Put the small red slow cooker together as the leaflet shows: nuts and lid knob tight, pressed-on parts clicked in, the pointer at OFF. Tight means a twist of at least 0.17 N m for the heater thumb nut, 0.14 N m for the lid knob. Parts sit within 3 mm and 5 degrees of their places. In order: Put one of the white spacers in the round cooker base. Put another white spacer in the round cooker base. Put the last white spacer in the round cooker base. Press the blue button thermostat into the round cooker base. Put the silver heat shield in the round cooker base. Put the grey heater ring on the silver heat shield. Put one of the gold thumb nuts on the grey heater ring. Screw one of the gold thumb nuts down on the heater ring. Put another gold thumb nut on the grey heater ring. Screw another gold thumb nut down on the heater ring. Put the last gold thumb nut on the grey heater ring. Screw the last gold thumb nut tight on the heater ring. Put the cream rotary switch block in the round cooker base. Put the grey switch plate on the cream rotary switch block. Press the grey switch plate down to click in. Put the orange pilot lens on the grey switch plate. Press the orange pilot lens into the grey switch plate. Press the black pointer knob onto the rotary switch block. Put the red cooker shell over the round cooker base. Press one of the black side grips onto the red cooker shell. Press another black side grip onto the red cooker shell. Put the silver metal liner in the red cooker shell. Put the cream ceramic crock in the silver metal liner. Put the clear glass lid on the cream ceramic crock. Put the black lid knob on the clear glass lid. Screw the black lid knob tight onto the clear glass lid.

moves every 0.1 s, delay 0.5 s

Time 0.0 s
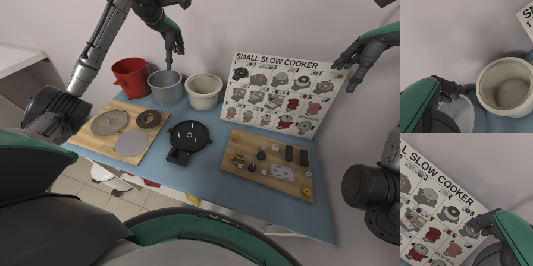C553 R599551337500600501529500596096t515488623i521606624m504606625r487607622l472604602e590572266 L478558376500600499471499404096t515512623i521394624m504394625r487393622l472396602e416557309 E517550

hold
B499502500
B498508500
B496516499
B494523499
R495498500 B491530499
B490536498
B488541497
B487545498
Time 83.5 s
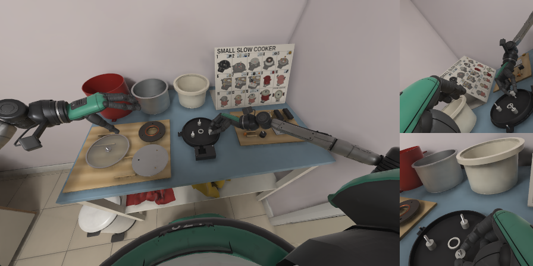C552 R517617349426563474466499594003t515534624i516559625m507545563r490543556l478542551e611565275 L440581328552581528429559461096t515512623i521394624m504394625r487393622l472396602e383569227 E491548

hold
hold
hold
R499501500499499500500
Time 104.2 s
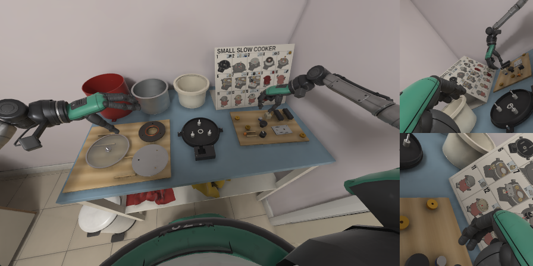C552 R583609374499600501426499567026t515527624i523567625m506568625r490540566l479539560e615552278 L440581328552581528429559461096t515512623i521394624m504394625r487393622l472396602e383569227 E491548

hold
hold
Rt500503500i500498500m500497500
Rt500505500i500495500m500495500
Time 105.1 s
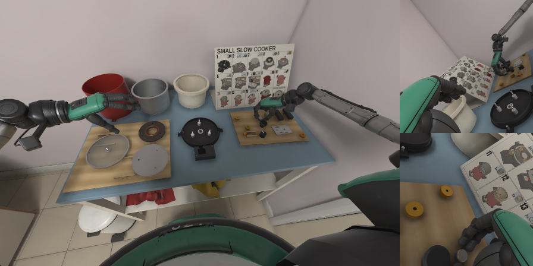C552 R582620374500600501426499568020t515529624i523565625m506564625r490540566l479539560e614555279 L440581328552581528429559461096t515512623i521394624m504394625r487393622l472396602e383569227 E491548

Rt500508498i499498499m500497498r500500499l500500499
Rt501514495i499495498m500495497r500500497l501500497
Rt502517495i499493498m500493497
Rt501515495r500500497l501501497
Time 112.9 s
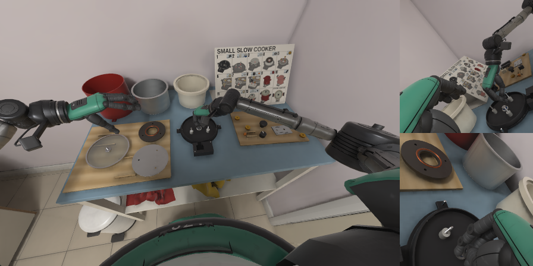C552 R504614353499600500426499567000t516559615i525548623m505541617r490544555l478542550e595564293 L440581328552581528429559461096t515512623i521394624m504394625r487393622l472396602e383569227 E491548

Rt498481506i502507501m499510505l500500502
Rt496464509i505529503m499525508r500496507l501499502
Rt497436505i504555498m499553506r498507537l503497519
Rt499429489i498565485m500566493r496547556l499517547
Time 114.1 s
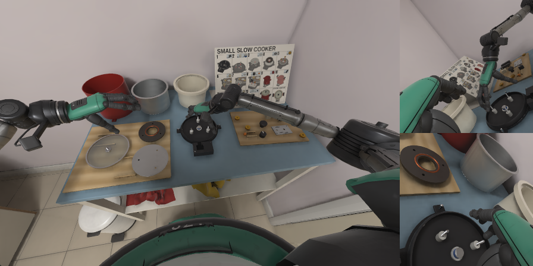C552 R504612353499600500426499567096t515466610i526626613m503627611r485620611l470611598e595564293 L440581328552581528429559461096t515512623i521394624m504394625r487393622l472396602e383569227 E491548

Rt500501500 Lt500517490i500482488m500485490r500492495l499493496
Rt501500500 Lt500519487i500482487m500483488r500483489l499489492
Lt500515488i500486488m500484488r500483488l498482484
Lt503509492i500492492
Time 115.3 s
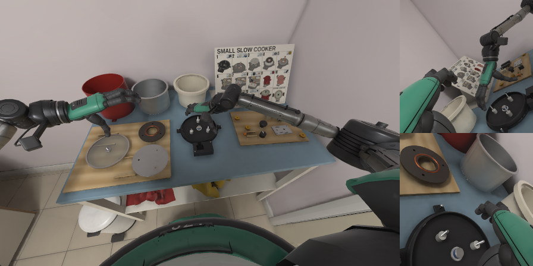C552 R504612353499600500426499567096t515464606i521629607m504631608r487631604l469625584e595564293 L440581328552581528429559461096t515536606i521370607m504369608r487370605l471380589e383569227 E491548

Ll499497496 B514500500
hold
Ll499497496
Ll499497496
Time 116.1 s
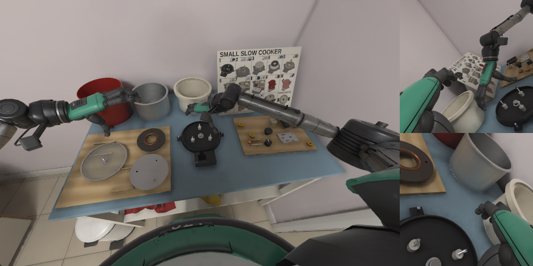C552 R504612353499600500426499567096t515464606i521629607m504631608r487631604l469625584e595564293 L440582328552581527429559461096t515536606i521370607m504369608r487369605l470379588e383569226 E491548

hold
hold
hold
R499500494500496499500 L499491499499500501500
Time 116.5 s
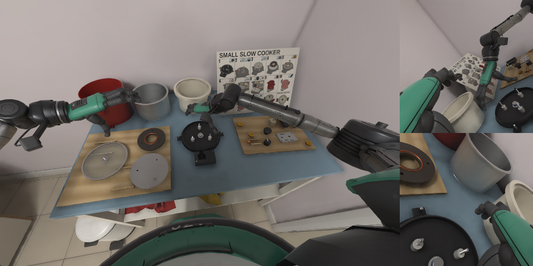C552 R504612353499600500426499567096t515464606i521629607m504631608r487631604l469625584e595564293 L440582328552581528429559461096t515536606i521370607m504369608r487369605l470378587e383569227 E491548

R498499486499491498500 L496485495499501503500
R498497479499486497500 L490496485497503509500
R497496474499483496500 L485512477495504514500
R497497472499482496500 L482520474494505516500
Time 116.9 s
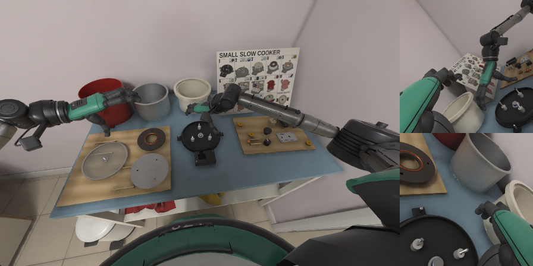C552 R504612353499600500426499567096t515464606i521629607m504631608r487631604l469625584e595564294 L440581328552581528429559462096t515536606i521370607m504369608r487369605l470377586e383569227 E491548

R496497472499481496500 L482522473494505516500
R497497472499481496500 L481523473493505516500
R497497472499482496500 L481523473493506516500e491466488
R497498472499482495500 L482522473493505516500e493466491
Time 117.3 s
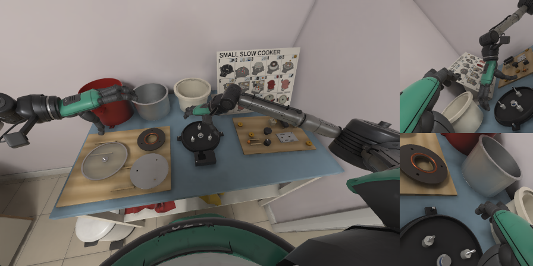C552 R503611346503600499417502555096t515464606i521629607m504631608r487631604l469625584e596563293 L437580323545586523423550462096t515536606i521370607m504369608r487369605l470377586e379562224 E491548

R496497472498481495500 L483522473493505517500
R497497472498481496500 L482523473494506517500
R497497472499482496500 L482523474494505516500
R497497472499483496500 L482522474494504516500
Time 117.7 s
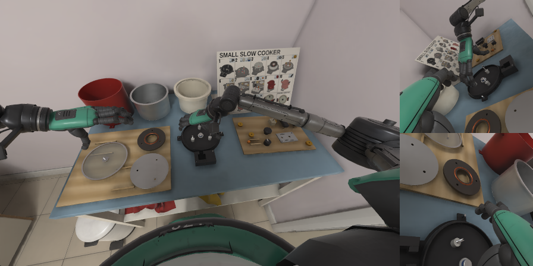C552 R502610334509600500405508530096t515464606i521629607m504631608r487631604l469625584e597562293 L428590311524596512411527464096t515536606i521370607m504369608r487369605l470377586e375549218 E491548

R497497474499484496500 L483520476494504515500
R498498481499487497500 L488515482495504512500
R498499487499491498500 L492510488496503508500
R499499493499495499500 L496505494498501504500
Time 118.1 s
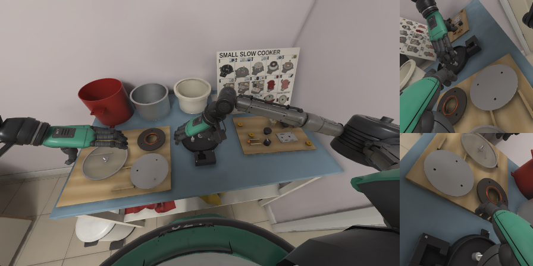C552 R501609322515599502401515502096t515464606i521629607m504631608r487631604l469625584e595561295 L420600299500600503404501471096t515536606i521370607m504369608r487369605l470377586e375546213 E491548

L499502498
R500500500
hold
R499502501 L500501500
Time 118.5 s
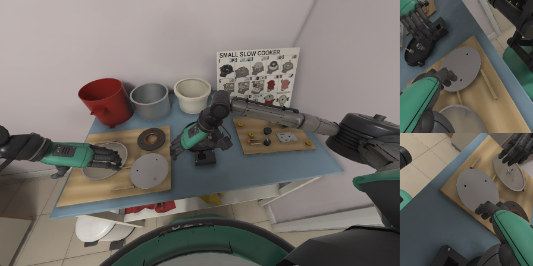C552 R500608312520598505404520481096t515464606i521629607m504631608r487631604l469625584e593561297 L413608290481598496405480477096t515536606i521370607m504369608r487369605l470377586e376548210 E491548

R495509503500499498500 L501510498500498500500
R491517506501498495500 L502520497500497500500
R490523506501497495500 L502525496500497499500
R492526505501497497500 L501525498e499498501
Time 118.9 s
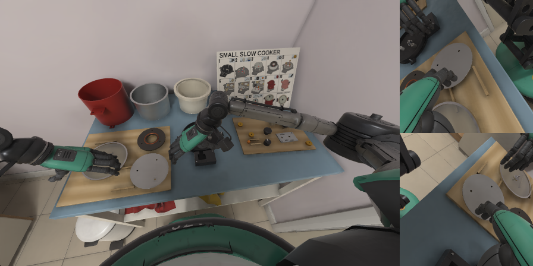C552 R500608311520598505405521478096t515464606i521629607m504631608r487631604l469625584e593561297 L412609289479598495405478478096t515536606i521370607m504369608r487369605l470377586e376549210 E491548

R496523502e493505501 L503520500
R498517500 L504514501
R498508500501500500500 L505506502500499500500
R498503499 L506502501
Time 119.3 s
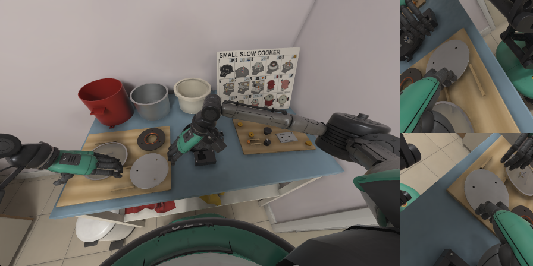C552 R497615313525597506407526476096t515464606i521629607m504631608r487631604l469625584e587564299 L412616288479598494406478474096t515536606i521370607m504369608r487369605l470377586e376550209 E491548

L506500502
L506500502
L506500502
L506500502
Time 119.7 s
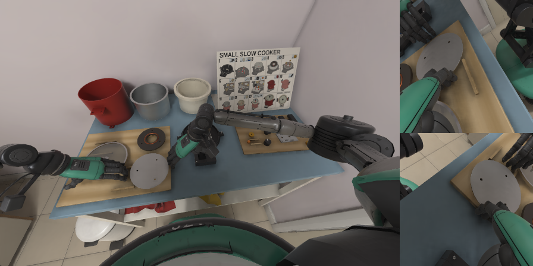C552 R495622314526596507407527474096t515464606i521629607m504630608r487631604l469625584e585566299 L414622288479598493406478473096t515536606i521370607m504369608r487369605l470377586e375546212 E491548

Rm499502499 L506500502
Rm499503499 L506500502
L507500502r500499499
Rm499504498r501500500 L508500502m500495498
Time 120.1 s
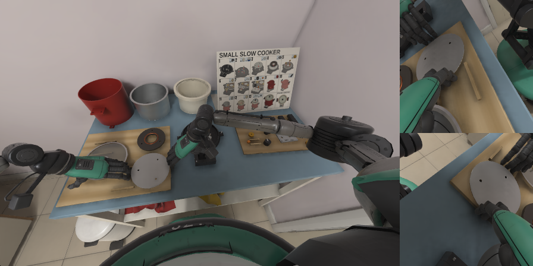C552 R495622314526596508407527475096t515464606i521629607m504629609r487631604l469625584e585566299 L416623289479598493406478473096t515536606i521370607m504369608r487369605l470377586e375545214 E491548

Rm499506497r501501500 Lm500494497r500497498
Ri500501499 Lm499492496r500495497
Rm499508496r501503499 Li500496498m499491495
Ri499502499m500509496 L503501499m499490495r500494496
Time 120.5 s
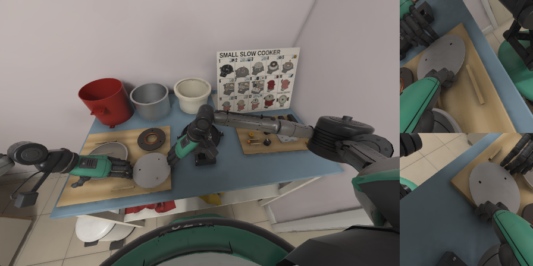C552 R495622314526596508407527475096t515464606i521629607m504627610r487630605l469625584e585566299 L419622290480598493406479473096t515536606i521372608m504374610r488372606l470377586e375549215 E491548

Rr501503498 Lm499489494r500494496
R497499498i499503499m500510495r501504497 L503499499i500496497m499489494r500494496
R497494498m500511495 L503494500i500496497m499488494r500493495
R497485499m500511494 L503485500i500496497m499488494
R496473499i500503498r500504497 L504473500m500488493e496483498
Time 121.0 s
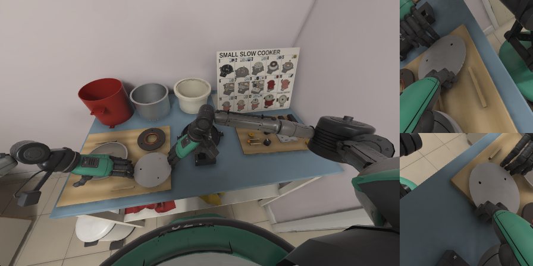C552 R496622314526596508407527475096t515464606i521628607m504627610r487629606l469625584e585566299 L419622290480598493406479473096t515536606i521372608m504374610r487372606l470377586e375550215 E491548

R500466504500498501500i500503497m500512493 L509469500500499500500m500488493r500495496e499495498
R512471518500495500500i500501498m500505497r500501499 L519474505500495500500i500500499m500494496r500498499e502512504
R522481533500491499500i500499500m500495503r500498501 L529483512501492499500i500502501m500506503r500503502e505526511
R527491542500489499500i500498501m500493504 L537493517501490499500i500502502m500508505r500504503e510540518
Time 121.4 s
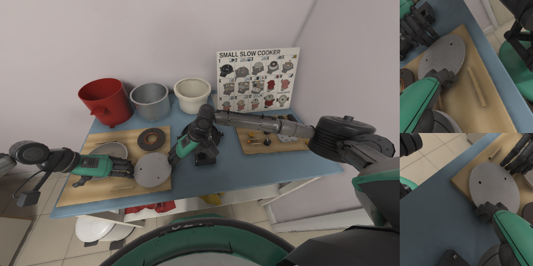C552 R496621314527596507407528475096t515464606i521629608m504627610r488630605l469625584e585565299 L419621290480598493406478473096t515536606i521370607m504372609r487370605l470377585e375547215 E491548

R529498546500489499500m500494503 L542501518501488499500m500507504e516548523
R529500546501488498500 L544503519501488499500
R528500545501488498500 L544503518502488499500
R528501544501488499500 L544503518502488498500
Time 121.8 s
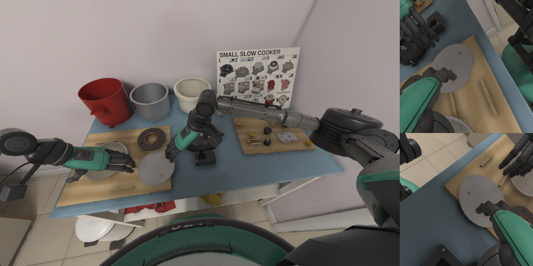C552 R499609319526596509409528470096t515464606i521631606m504638604r488633603l469625584e587559301 L425610292480598493408479468096t515536606i521368605m503361603r487365601l470376585e376550217 E491548

R527500544501488499500 L544503519502488498500
R526500544501488499500 L545503520501488499500
R525500544501488499500 L545503520501489499500
R524500542501489498500 L544503519502489498500
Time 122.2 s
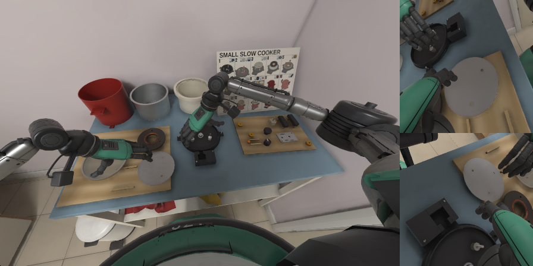C552 R511608339526596514416529455096t515464606i521630607m504631608r488631604l469625584e587556302 L443610299483598490414480452096t515536606i521370607m504369608r487369604l470376585e384570228 E491548

R521500536502490498500 L539503517502490498500
R515500526502492499500 L529502512501492499500
R509499517501495499500 L519501508501495500500
R504499508 L508501503
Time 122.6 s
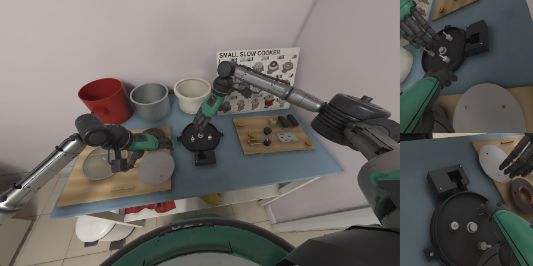C552 R523608358523595519425530441096t515464606i521630607m504631608r488631604l469625584e581554306 L462612308486598489424482437096t515536606i521370607m504370608r487369604l470376585e397583242 E491548

hold
L500500499
hold
Li500501501
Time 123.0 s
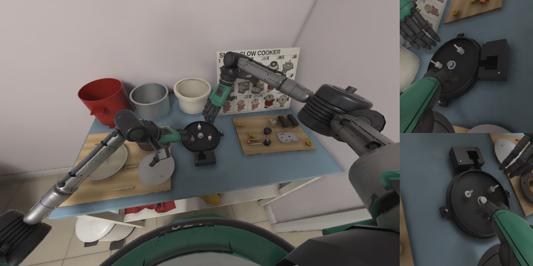C552 R531608372522595523434532432096t515464606i521630607m504631608r488631604l469625584e573551309 L477613314489599488433484427096t515536606i521370607m504370608r487369604l470376585e408589250 E491548

Lt500497504i498505505m500514506r500506504
Lt500490510i496513511m500551505r500532511l501513512
Lt499482514i495516512m502576483r501575496l504550520
Lt500481512i496516510m503566462r502580466l508578496
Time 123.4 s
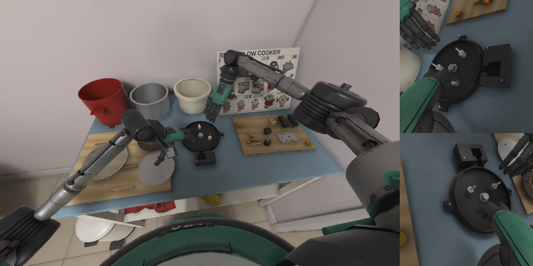C552 R531608373522595524435533431096t515464606i521630607m504631608r488631604l469625584e573551309 L479613315489599489434484427096t515536606i521370607m504370608r487369604l470376585e408589251 E491548

Lt504486507i498513506m504533466r502550455l508567463
Lt501492503m502510482r502517470l504531456
Li500504502m500502494r501503490
Lm500501497r501500497
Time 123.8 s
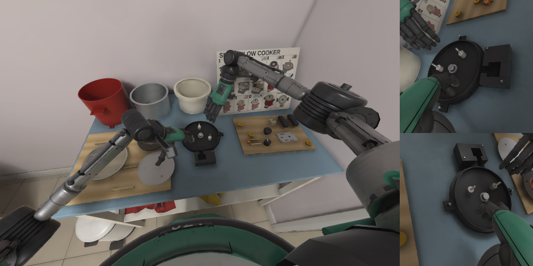C552 R531608373522595524435533431096t515464606i521630607m504631608r488631604l469625584e573551309 L479613315489599489434484427096t515527616i517381617m502422611r487408614l471395601e408589250 E491548

Lt499500500r500500498
L500499500t500494502i500507502r500500496l500500499
R498496494500502500500 L498492500500501499500t500488502i500513502
R495493486500505500500 L496483499500504499500t500485500i500516498
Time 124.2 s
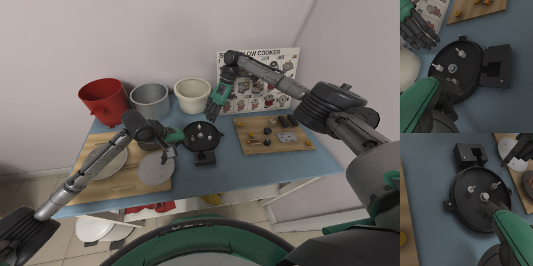C552 R531608373522595524435533432096t515464606i521630607m504631608r488631604l469625584e573551309 L479613315489599489434484427072t516512623i515394623m506456576r490460571l478461562e408589250 E491548

R489495474500510501500e524502492 L490486498501509498500t500489497i500512494
R484500462500515501500 L484496496501514496500t500492492i500510487
R481503455500517501500 L480502495501517495500t501490486i501511485
R480504453499518501500 L479503496501518496500t501490486i501509489
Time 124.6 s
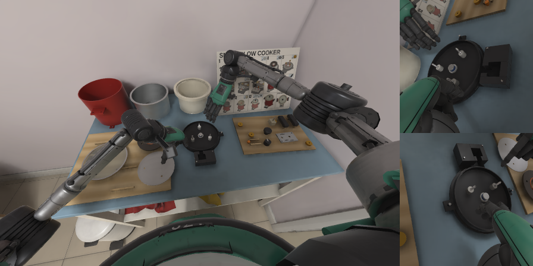C552 R531607372523595524434533432096t515464606i521630607m504631608r488631604l469625584e574551309 L479612315489599489433485427062t515506625i515401625m506456575r490459567l478461560e408588251 E491548

R481504453499518502500 L479504496501519496500t500495491i500503495
R481504453499518502500 L480505496501519495500t499497496i499498500
R481504453499519501500 L480505496501518495500t500496498i500502499m500500499r500500499l501500499
R481505454499519501500 L480504496501518496500t500499499i500501500r500501500
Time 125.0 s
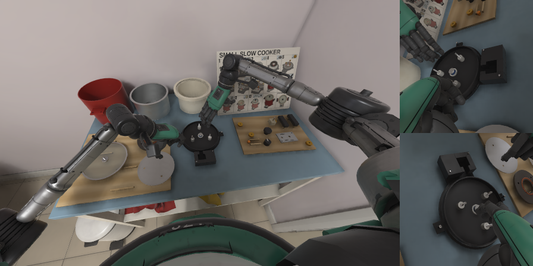C552 R525607358526595520422533447096t515464606i521630607m504631608r488631604l469625584e585553304 L473609313492599492420489441037t516490617i516420613m506456575r490460566l478461560e401585247 E491548

R481504454499518502500e510503491 L479504496501519496500t500498499i500502499r500501500
R481504454499518502500e508503493 L479504496501519496500e496497496
R481504454499518501500 L480504496501518496500t500499500
R481504453499518501500 L480505496501518496500r500499500
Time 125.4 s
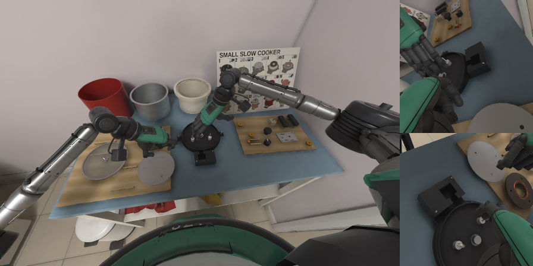C552 R517609337529595511410531470096t515464606i521630607m504631608r488631604l469625584e593557298 L464611312498600496406496465029t516483607i516423608m506456574r490460566l479461560e395581242 E491548

R482503455499518501500 L480504497501518496500
R483504458499517501500 L481504497501517496500
R486503467500513501500 L485503498501514497500
R490501476500509501500 L490502498500510498500
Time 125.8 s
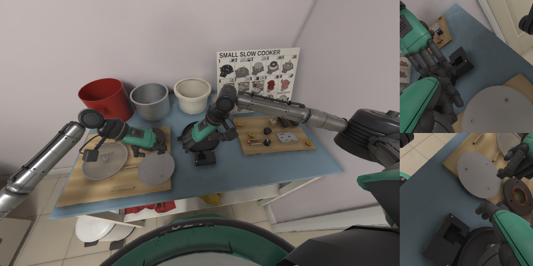C552 R508611317529596503405529495096t515464606i521630607m504631608r488631604l469625584e597559295 L455613310503600498400503493026t516482606i516425607m506456574r490460566l479461559e393579240 E491548

R495501487499506501500 L495501499500505499500
hold
R500500499500500500500
hold
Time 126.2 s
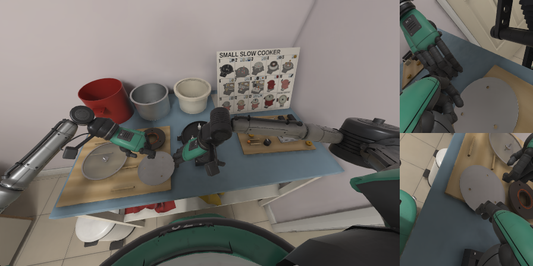C552 R501613299528596496406528518096t515464606i521630607m504631608r488631604l469625584e594564294 L448614309509600498402509517026t516482607i516425607m506456574r490460566l479461559e392578241 E491548

R500500500 L500500500
R499509500 L500506500499501500500
R498519500 L500513500499501499500
R498522500 L500518500499500498500
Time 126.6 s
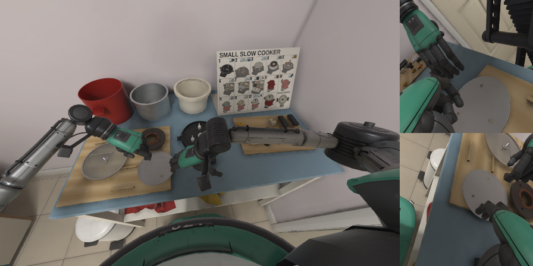C552 R500613296527596494407527523096t515464606i521630607m504631608r488631604l469625584e594565294 L446614309510599498403510522026t516482607i516425607m506456574r490460566l479461559e392578241 E491548

R499519500 L500520500
R500512499 L500518500500500499500
L501513499
R500500500 L500507499
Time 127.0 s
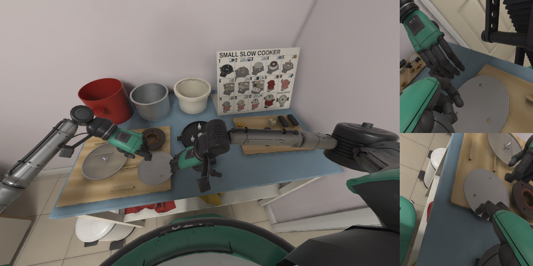C552 R499617296527596494406528522096t515464606i521630607m504631608r488631604l469625584e593567293 L446617309511599497403511522026t516482607i516425607m506456574r490460566l479461559e392579242 E491548

hold
hold
hold
hold
